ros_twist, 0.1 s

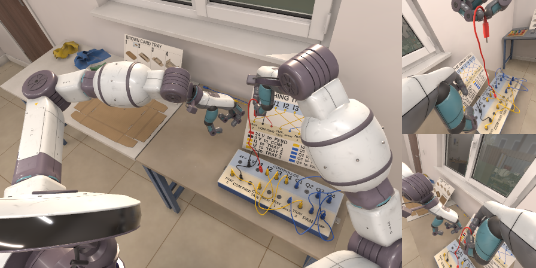R 653 -78 513, -14 23 -96, 87 49 -1, 0, tips 24 45 134, 28 66 136, 9 55 79. L 659 36 342, -12 -21 -97, -87 50 0, 19, tips 24 -31 133, 25 -86 136, 9 -54 93. Base. Camera 165 -299 1084, 46 43 -78, 54 -83 -14

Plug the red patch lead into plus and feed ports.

right_twist: {linear: {x: 0.000, y: 0.000, z: 0.000}, angular: {x: 0.00, y: 0.00, z: 0.00}}
right_gripper: {position: 0.000}
right_thumb: {thumb_x: 0.000, thumb_y: 0.000, thumb_z: 0.000}
right_index: {index_x: 0.000, index_y: 0.000, index_z: 0.000}
right_middle: {middle_x: 0.000, middle_y: 0.000, middle_z: 0.000}
left_twist: {linear: {x: 0.038, y: -0.024, z: -0.182}, angular: {x: 0.00, y: 0.00, z: 0.00}}
left_gripper: {position: 0.019}
left_thumb: {thumb_x: 0.000, thumb_y: 0.000, thumb_z: 0.000}
left_index: {index_x: 0.000, index_y: 0.000, index_z: 0.000}
left_middle: {middle_x: 0.000, middle_y: 0.000, middle_z: 0.000}
cmd_vel: {linear: {x: 0.000, y: 0.000}, angular: {z: 0.00}}
